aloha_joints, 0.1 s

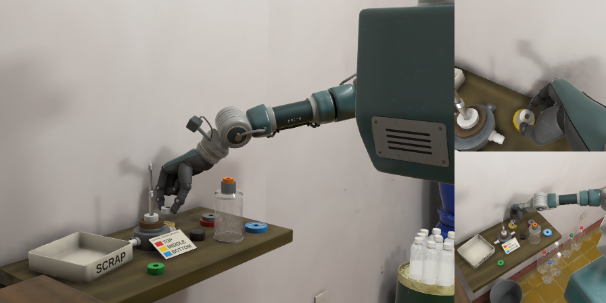R joints 73 33 -91 85 -125 39 -112, 643 7 55, -3 40 -92, 99 11 1, 11, tips 15 28 124, 15 64 125, 7 44 64, -10 41 57, -21 40 52. Torso joints 731. Base. Camera -334 798 412, 70 -69 -19, -70 -71 0
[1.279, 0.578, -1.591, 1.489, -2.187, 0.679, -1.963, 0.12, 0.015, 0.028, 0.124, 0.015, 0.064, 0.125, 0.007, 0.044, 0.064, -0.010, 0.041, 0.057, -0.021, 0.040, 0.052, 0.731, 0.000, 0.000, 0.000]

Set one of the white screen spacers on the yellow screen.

[1.274, 0.555, -1.578, 1.480, -2.249, 0.715, -1.885, 0.00, 0.016, 0.048, 0.118, 0.018, 0.045, 0.119, 0.007, 0.045, 0.063, -0.011, 0.042, 0.056, -0.021, 0.041, 0.051, 0.731, 0.000, 0.000, 0.000]
